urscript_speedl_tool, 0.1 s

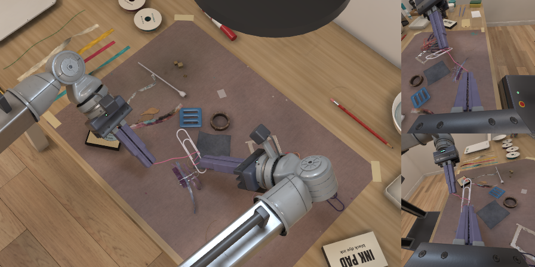R 19 946 423, -74 56 38, 62 34 71, 1. L -101 965 435, 60 64 -48, -63 0 -78, 1. Camera 1046, 0 89 46, 100 -1 0

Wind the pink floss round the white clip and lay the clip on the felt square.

speedl(in_tool([0.000, 0.000, 0.000, 0.00, 0.00, 0.00]), a=5) # right
rq_move(255) # right
speedl(in_tool([0.088, 0.034, -0.004, 0.04, 0.32, 0.00]), a=5) # left
rq_move(239) # left
